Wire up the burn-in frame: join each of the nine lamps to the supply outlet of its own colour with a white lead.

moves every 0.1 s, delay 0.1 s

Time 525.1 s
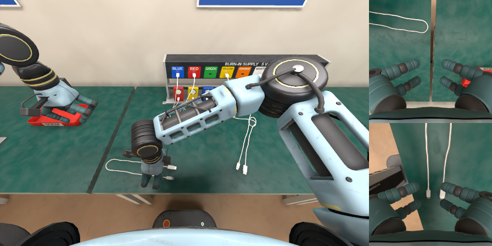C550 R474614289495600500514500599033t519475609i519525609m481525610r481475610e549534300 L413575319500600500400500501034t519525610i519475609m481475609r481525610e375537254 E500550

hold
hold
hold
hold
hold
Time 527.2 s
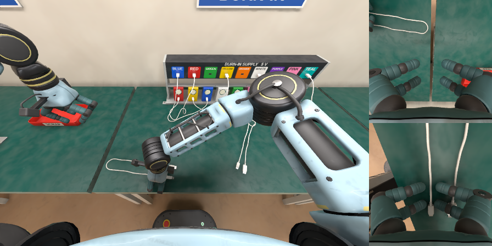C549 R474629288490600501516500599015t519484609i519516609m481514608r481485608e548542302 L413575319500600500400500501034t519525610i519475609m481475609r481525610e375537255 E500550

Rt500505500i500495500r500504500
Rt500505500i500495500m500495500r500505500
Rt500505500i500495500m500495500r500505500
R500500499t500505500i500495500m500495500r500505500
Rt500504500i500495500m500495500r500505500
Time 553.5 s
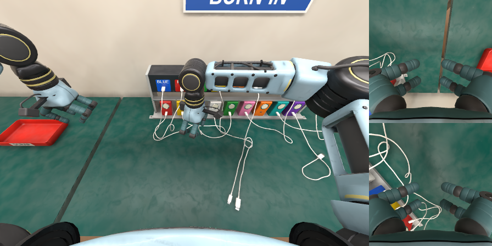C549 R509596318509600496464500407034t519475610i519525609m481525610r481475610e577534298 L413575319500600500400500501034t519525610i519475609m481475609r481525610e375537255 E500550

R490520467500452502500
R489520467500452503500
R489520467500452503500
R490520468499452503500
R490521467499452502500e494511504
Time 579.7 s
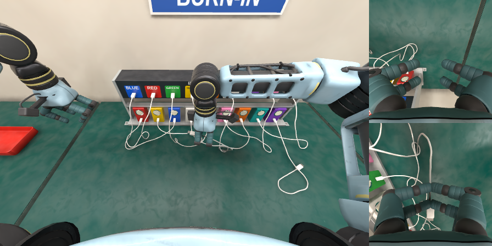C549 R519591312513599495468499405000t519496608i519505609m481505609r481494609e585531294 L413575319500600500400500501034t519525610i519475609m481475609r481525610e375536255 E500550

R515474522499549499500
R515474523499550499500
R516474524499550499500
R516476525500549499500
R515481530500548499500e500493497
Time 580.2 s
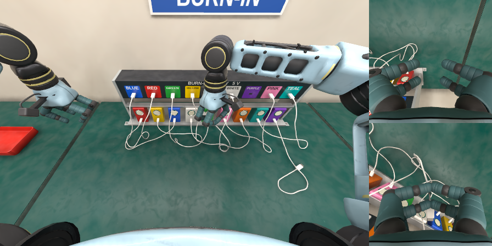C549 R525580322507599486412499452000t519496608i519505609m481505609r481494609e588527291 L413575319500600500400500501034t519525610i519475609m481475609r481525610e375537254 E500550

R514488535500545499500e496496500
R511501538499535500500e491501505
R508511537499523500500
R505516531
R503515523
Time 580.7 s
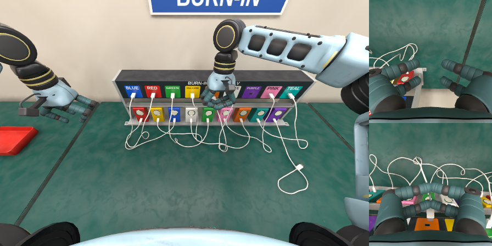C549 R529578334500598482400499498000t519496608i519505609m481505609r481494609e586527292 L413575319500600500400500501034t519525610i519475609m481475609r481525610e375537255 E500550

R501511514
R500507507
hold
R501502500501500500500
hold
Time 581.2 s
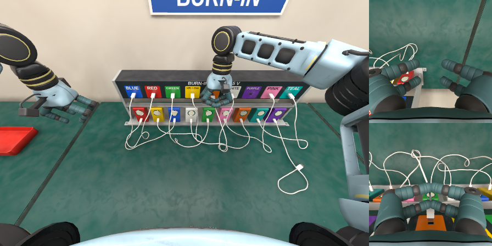C549 R529582340499598482400500502000t519496608i519505609m481505609r481494609e583529294 L413575318500600500400500501034t519525610i519475609m481475609r481525610e375537254 E500550

R501500499
hold
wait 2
R501500502
R500501505499499500500
R500502507
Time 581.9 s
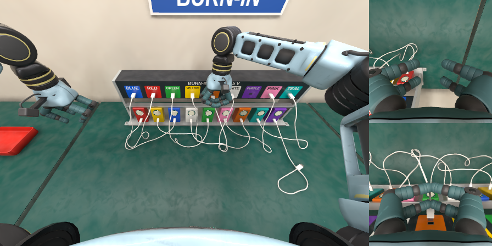C549 R529582341499599483400500502000t519496608i519505609m481505609r481494609e583529294 L413575319500600500400500501034t519525610i519475609m481475609r481525610e375537254 E500550

R501502507
R501502506
R501501504
R501501504
R501501503
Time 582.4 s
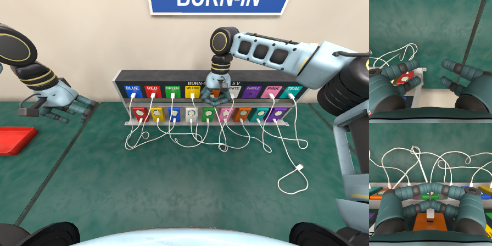C549 R529583344500598482400500501000t519496608i519505609m481505609r481494609e580531296 L413575318500600500400500501034t519525610i519475609m481475609r481525610e375537254 E500550

R501500504
R501500505
R501500507
R501500508500500500500
R501500509
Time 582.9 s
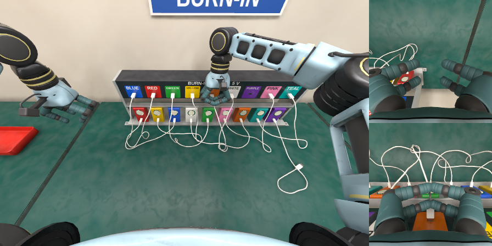C549 R529583345500598482400500501000t519496608i519505609m481505609r481495609e579531297 L413575319500600500400500501034t519525610i519475609m481475609r481525610e375537255 E500550

R501499509
Rm500479476
hold
hold
hold
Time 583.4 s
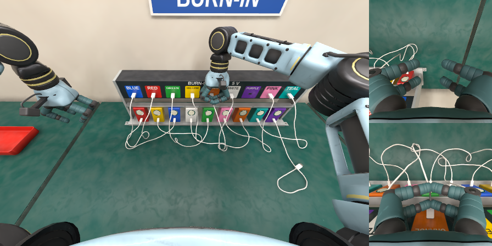C549 R529583347500598481400500501000t519496608i519505609m481505609r481495609e577532298 L413575319500600500400500501034t519525610i519475609m481475609r481525610e375537256 E500550

hold
R501500503t500511489i500482480m500482479r500518479
R501500502t500499496i500495492m500495491r500505491
R501500501t500486501i500513500m500513499r500487499
Rt500482502i500520502m500520501r500481501
R501500499t500484503m500522502r500478502
R501499496t500490502m500514502r500482502
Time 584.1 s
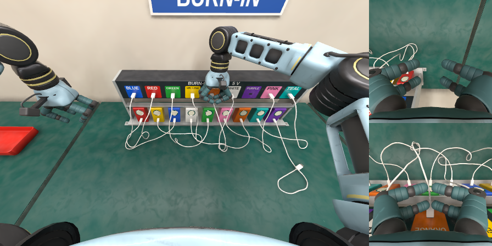C549 R529584347500598482400500501019t519482609i519517609m481517608r481483608e578531297 L413575319500600500400500501034t519525610i519475609m481475609r481525610e375536254 E500550

R501498489m500505501r500494501
R501497482501500500500t500498500e511494494
R503497472502501500500r500500501
R507497462502502500500
R518500452502507500500
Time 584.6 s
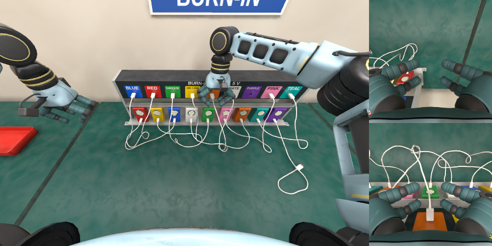C549 R530583341500599483400500502033t519475610i519525610m481526610r481475610e584529294 L413575318500600500400500501034t519525610i519475609m481475609r481525610e375537254 E500550

R530506447502512500500
R543512448502517500500e558502462
R552518453501520500500
R557521460501522500500
R560523464501524500500
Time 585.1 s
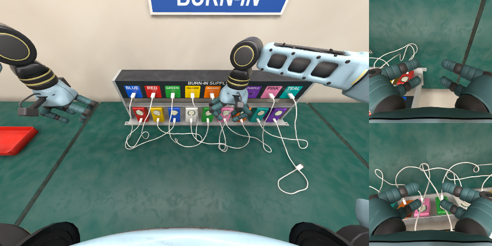C549 R542586323497599487402500520033t519475610i519525610m481526610r481475610e605530279 L413574319500600500400500501034t519525610i519475609m481475609r481525610e375537255 E500550

R561525467501525499500
R562525467501525499500
R562525468501525499500
R562525468501525499500
R562526468501525498500
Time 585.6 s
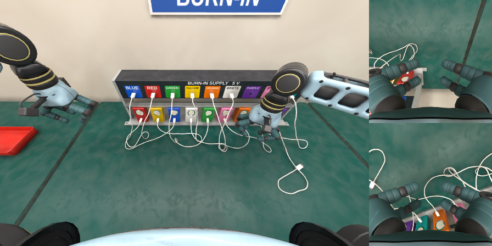C549 R566596310494599491414499550033t519475610i519525610m481526610r481475610e622542256 L413574319500600500400500501034t519525610i519475609m481475609r481525610e374537255 E500550

R562526468501525498500
R562526468501525497500
R562526468501525497500
R562526469501524497500e497531438
R561527471501523497500e493528442
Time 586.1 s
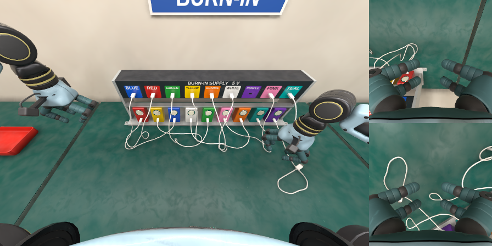C549 R587605300493600495432499574033t519475610i519525610m481526610r481475610e626552235 L413574319500600500400500501034t519525610i519475609m481475609r481525610e374537255 E500550

R554526475501520497500e491522454
R546525481500517497500e492515466
R534522488
R523518495500507498500
R513513499
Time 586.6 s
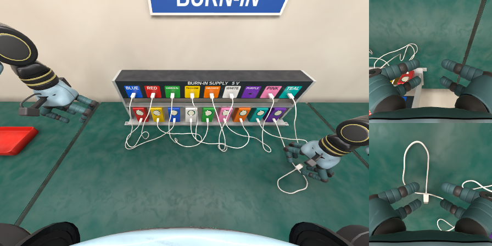C549 R607616291494600498454500589033t519475610i519525610m481526610r481475610e623561217 L413575319500600500400500501034t519525610i519475609m481475609r481525610e374536255 E500550

R507508500
hold
hold
hold
hold
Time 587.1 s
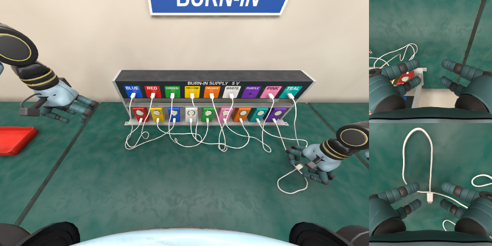C549 R610618291495600498456500590033t519475610i519525610m481526610r481475610e623561217 L413575319500600500400500501034t519525610i519475609m481475609r481525610e374536255 E500550

hold
hold
hold
R499499499
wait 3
R499509498499500501500t500504499i500496499m500496499r500504499
R499518497499501503500r500508499
R499524497498501504500t500505500i500496500m500496500r500508499
R499524497498501504500t500505500i500495500m500495500
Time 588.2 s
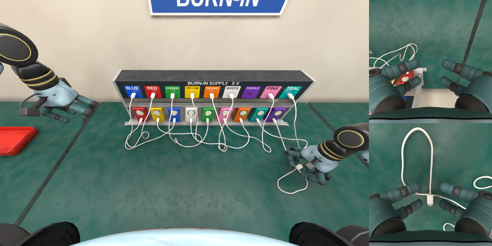C549 R609622291493600497456500590026t519479609i519522609m481522609r481481609e623560217 L413575319500600500400500501034t519525610i519475609m481475609r481525610e374536255 E500550

R499520498i500495500m500495500
R499516498t500502499i500497498m500497498r500503498
R499511499t500505497i500492495m500492495r500508495
R500508499t500501500i500499500m500498500r500500501
hold
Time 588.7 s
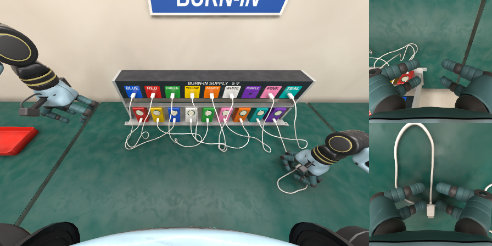C549 R609629290491599495457500590014t519485607i519515607m481516607r481487607e623559218 L413575319500600500400500501034t519525610i519475609m481475609r481525610e374536255 E500550

Rm500502503r500496503
Rt500499501r500495503
Rm500502502
hold
Rm500502502r500496502
Rt500505500i500495500m500497502r500503502
R500500499m500496501r500504501
R501499499t500505500m500496501
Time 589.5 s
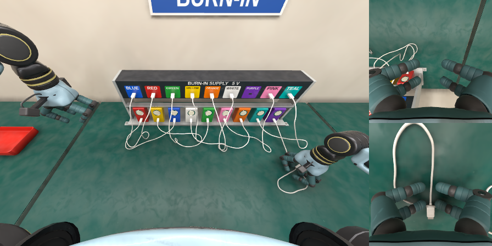C549 R609629291491600496457500590013t519486609i519515609m481515609r481485609e624559219 L413575319500600500400500501034t519525610i519475609m481475609r481525610e375536255 E500550

Rt500505500i500495500m500495500r500505500
Rt500505500i500495500m500495500r500505500
Rt500505500m500495500r500505500
Rt500505500i500495501m500495500r500505500
Rt500505500i500495501m500495500r500505500
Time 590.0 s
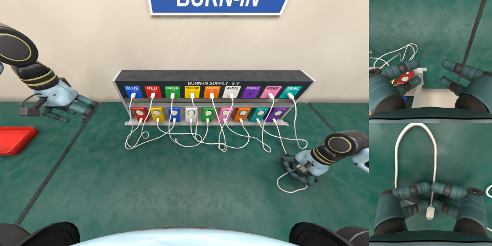C549 R609629290491599495457500590000t519494609i519508609m481509610r481491610e623559218 L413575319500600500400500501034t519525610i519475609m481475609r481525610e374536255 E500550

Rt500505500i500495500m500495500r500505500
Rt500505499i500494499m500494499r500506499
Rt500502498i500497498m500499499r500501499
R499499499t500505496i500493495m500494496r500506496
R498498498i500493494
R495497497e499504497
R491497495i500493495
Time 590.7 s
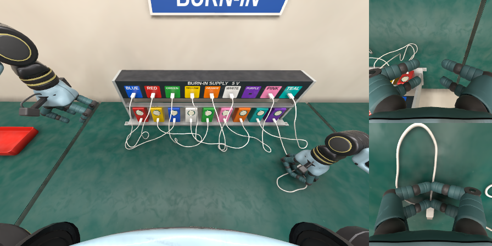C549 R609628290491599495457500590000t519496611i519507611m481506610r481494610e623560218 L413575319500600500400500501034t519525610i519475609m481475609r481525610e374536255 E500550

R486497492
R481498490
R479497489
R478496488
R480492489
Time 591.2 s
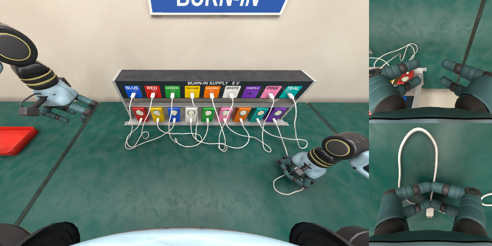C549 R602627287491600496457500590000t519496611i519507611m481506610r481494610e622560215 L413574319500600500400500501034t519525610i519475609m481475609r481525610e374536255 E500550

R484488491
R489484494
R493483496
R497484498e499503497
R498487498e499503499
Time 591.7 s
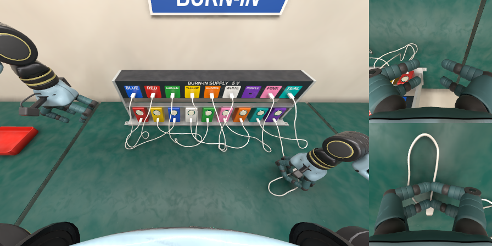C549 R598622285491599495457500590000t519496611i519507611m481506610r481494610e622561214 L413574319500600500400500501034t519525610i519475609m481475609r481525610e374536255 E500550

Re499504499
hold
R500498499
hold
hold
hold
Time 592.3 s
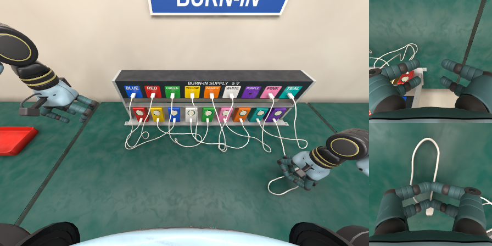C549 R597620285491599495457500590000t519496611i519507611m481506610r481494610e621562213 L413575319500600500400500501034t519525610i519475609m481475609r481525610e374536255 E500550

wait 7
R500508499
R500515499
R500520499
R500520499
R500516499
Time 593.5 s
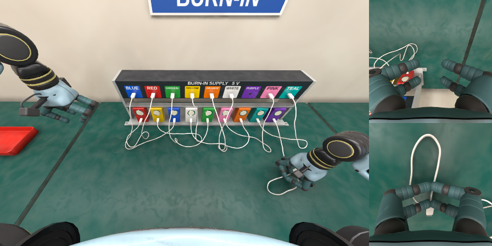C549 R598624285491599495457500590000t519496611i519507611m481506610r481494610e622561214 L413575319500600500400500501034t519525610i519475609m481475609r481525610e374536255 E500550

R500512499
hold
hold
hold
hold
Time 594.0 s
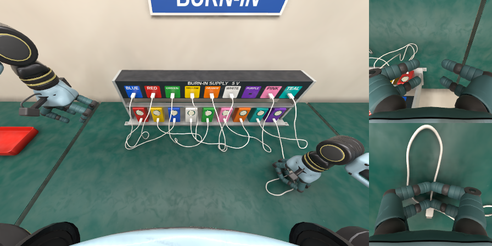C549 R598628285491599495457500590000t519496611i519507611m481506610r481494610e622561214 L413575319500600500400500501034t519525610i519475609m481475609r481525610e374536255 E500550

hold
Rt500503497i500495496m500496497r500503497
Rt500494499i500503498m500505499r500495499
Rt500484499i500514499m500515499r500485500
Rt500482499i500518499m500519500r500481500
Rt500485500
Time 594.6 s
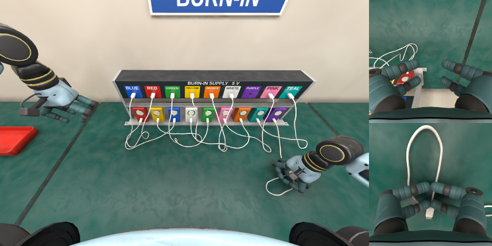C549 R598628285491599495457500590004t519490610i519510610m481510609r481490609e622561214 L413575319500600500400500501034t519525610i519475609m481475609r481525610e374536255 E500550

Rm500508500
Rt500497500
hold
hold
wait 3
R500497499
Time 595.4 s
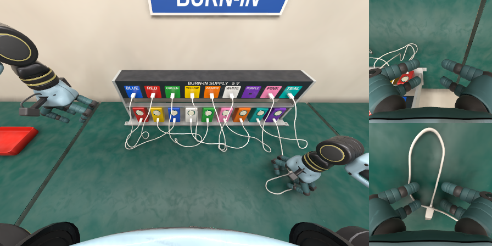C549 R598628285491599495457500590034t519475610i519525609m481525610r481475609e622561214 L413575319500600500400500501034t519525610i519475609m481475609r481525610e374536255 E500550

R500491499
R500484499
R500478499
R500477499e499503497
R499480499500500501500e499503498
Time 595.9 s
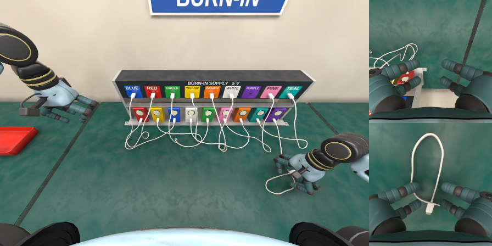C549 R598623285491599496457500590034t519475610i519525609m481525610r481475609e622561214 L413575319500600500400500501034t519525610i519475609m481475609r481525610e374536255 E500550

R499485499e499504499
R500490500
hold
hold
R500499499
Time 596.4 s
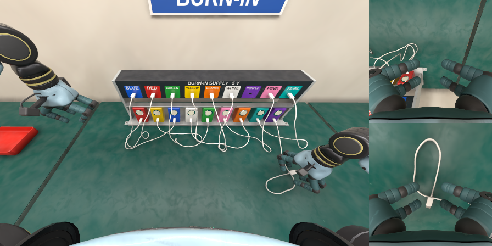C549 R598618285490599495457500590034t519475610i519525609m481525610r481475609e621562213 L413574319500600500400500501034t519525610i519475609m481475609r481525610e374536255 E500550

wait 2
R511502503502504496500i500499500m500499500r500501500
R523505508503510492500t500505497i500492496m500492496r500508496
R536510513504515488500t500504500i500496500m500496500r500504500
R542514515505518486500t500506497i500492496m500492496r500509496
R538517513505516486500t500511494i500485491m500485491r500515491e502498504
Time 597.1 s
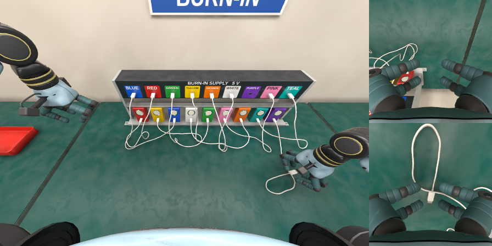C549 R605620288498600498466501594025t519479608i519520608m481520608r481480608e622561214 L413574319500600500400500501034t519525610i519475609m481475609r481525610e374536255 E500550

R528519509505512486500t500500501i500501501m500501501r500499501e501500505
R516518505503507490500
R507515502502504493500
R503511500r500495503
R500508499
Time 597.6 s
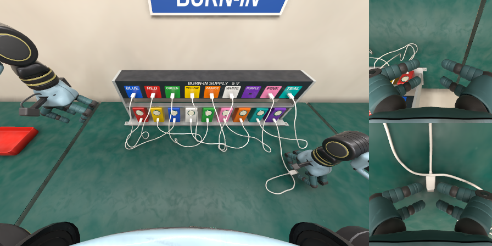C549 R614627291511599502479500598022t519480609i519519608m481519608r481481608e622561215 L413575319500600500400500501034t519525610i519475609m481475609r481525610e374537255 E500550

hold
hold
hold
Rt500505500i500495500m500495500r500505500
hold
Rt500505500m500495500r500505500
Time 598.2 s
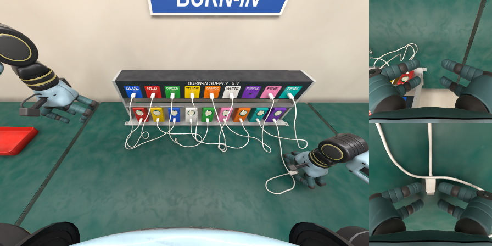C549 R614629291513599502480500598023t519480609i519520609m481520609r481480609e622560216 L413575319500600500400500501034t519525610i519475609m481475609r481525610e374537255 E500550

Rt500505500i500495500m500495500r500505500
Rt500505500i500495500m500495500r500505500
Rt500501500i500500501m500495500r500505500
Rt500499500i500501500m500495500r500505500
Rm500495500r500505500
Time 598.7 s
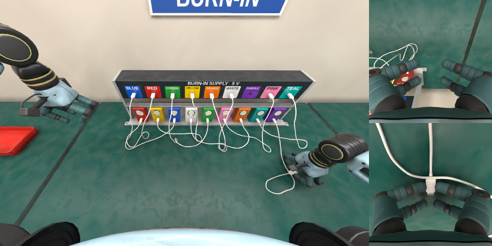C549 R614629291513599502480500598012t519486609i519515609m481511609r481488609e623560216 L413575319500600500400500501034t519525610i519475609m481475609r481525610e374537255 E500550

Rm500495500r500505500
Rm500495500r500505500
Rt500501499i500498499m500499499r500501499
Rt500503498i500495498m500498497r500503497
Rt500505497i500493496m500495495r500505495
Ri500493496r500505495
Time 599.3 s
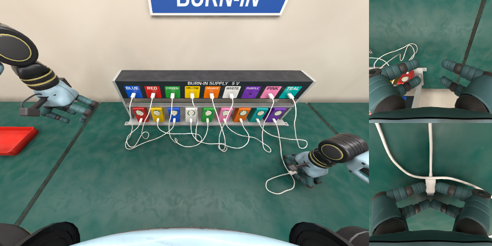C549 R614629291513599502480500598010t519487608i519514608m481506607r481494607e622560216 L413575319500600500400500501034t519525610i519475609m481475609r481525610e374537255 E500550

Rt500505498i500493496m500495496r500505496
hold
hold
Rm500495497
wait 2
R502497500
R504494501
R508489502
R513485503500500501500
R522485504
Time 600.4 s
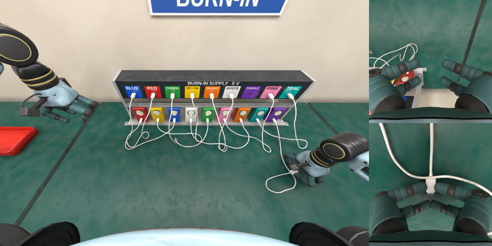C549 R615627291513599502480500598010t519487608i519514608m481506607r481494607e622560215 L413575319500600500400500501034t519525610i519475609m481475609r481525610e374536255 E500550

R531488506
R538494507e501501503
R541499508
R539504508
R535508507
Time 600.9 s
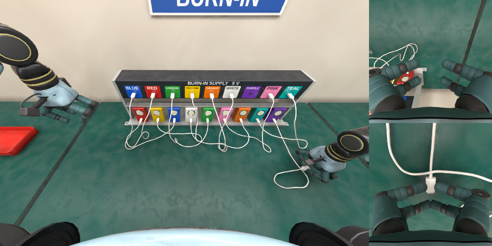C549 R628624294511599502480500598010t519487608i519514608m481506607r481494607e623560217 L413574319500600500400500501034t519525610i519475609m481475609r481525610e374536255 E500550

R525512505
R515514502
R507510500
R502506499
hold
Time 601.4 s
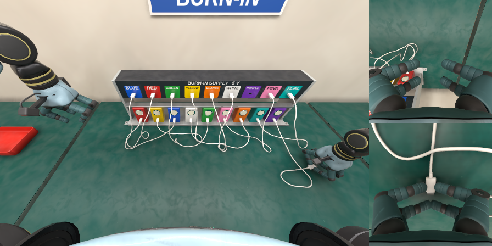C549 R636628295511599502480500598010t519487608i519514608m481506607r481494607e623559219 L413574319500600500400500501034t519525610i519475609m481475609r481525610e374536255 E500550

hold
hold
Rt500503498i500495497m500496498r500504498
Rt500501499i500498499m500499499r500501499
Rt500499500i500501500m500501500r500499500
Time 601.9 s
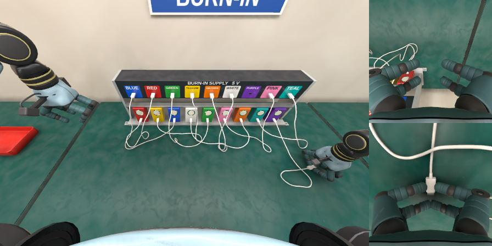C549 R636628295512599502480500598010t519487608i519514608m481506608r481494608e623559219 L413574319500600500400500501034t519525610i519475609m481475609r481525610e374536255 E500550

Rt500497500i500503500m500503500r500497500
R500500499t500495500i500505500m500505500r500495500
Rt500487501i500512502m500517501r500484501
Rt500490500i500510501r500484501
Rt500494500i500507500
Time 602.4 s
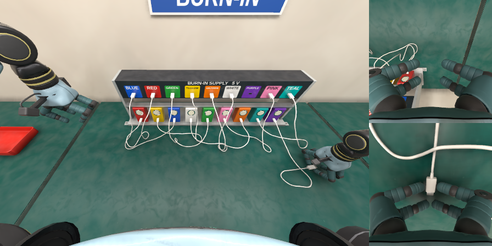C549 R636628295512599502480500598026t519478609i519521609m481516609r481484609e623559219 L413574319500600500400500501034t519525610i519475609m481475609r481525610e374536255 E500550

Rt500498500i500504500m500506500
hold
Rt500500501i500502501
hold
R500498499i500503501
R498492499500500503500
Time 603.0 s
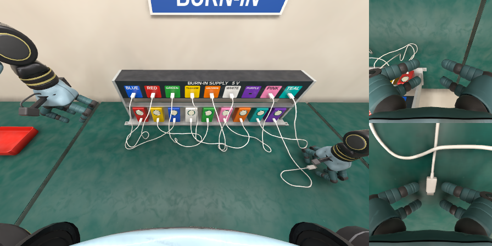C549 R636628295512599502480500598034t519475610i519525609m481525609r481475609e624559219 L413574319500600500400500501034t519525610i519475609m481475609r481525610e374536255 E500550

R495484499499500506500i500501500
R485478496499500509500i500500499
R475476494498500510500i500499500e498505495
R468479492498501510500
R467483492498501510500
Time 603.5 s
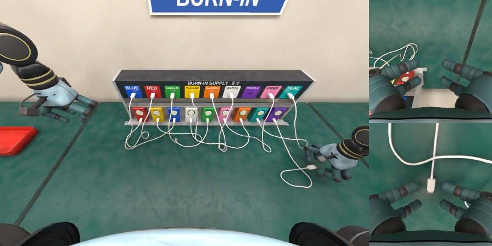C549 R631622294503600501480500598034t519475610i519525609m481525609r481475609e623559218 L413574319500600500400500501034t519525610i519475609m481475609r481525610e374537255 E500550

R472488493498500508500
R479492495
R486495496
R491497497
hold
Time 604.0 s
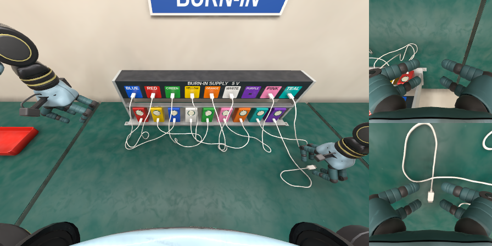C549 R622618292495600499480500598033t519475610i519525610m481525609r481475609e622561216 L413575319500600500400500501034t519525610i519475609m481475609r481525610e374537255 E500550

hold
hold
hold
R499509501500504502500t500503499i500496499m500495500r500505500
R498517502499508503500
R498523502499508505500t500504499i500495499m500495500r500505500
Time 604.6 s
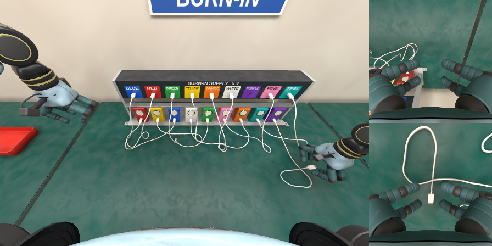C549 R621619292494600499482500598030t519477610i519523609m481523609r481477609e623561216 L413575319500600500400500501034t519525610i519475609m481475609r481525610e374537255 E500550

R498524501499506505500t500505500i500495500m500495500r500505500
R499520500t500505500e501501505
R499516499500502502500t500504498i500494497m500494497r500506497e500504503
R500511499t500501500i500499500m500499500r500501500e500503502
R500508500t500501500
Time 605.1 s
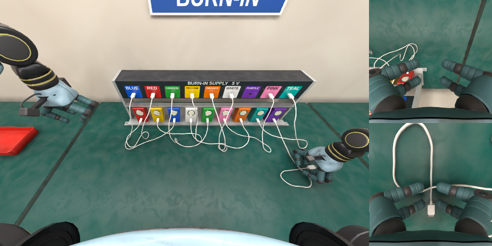C549 R620628293489599498489500599017t519483608i519516608m481515608r481485608e623561218 L413575319500600500400500501034t519525610i519475609m481475609r481525610e374536255 E500550

Rt500500501i500501501
Ri500500501
R499501499
hold
Rm500501501
Rr500499501
Rt500505500i500495500m500496501r500504501
R500499499
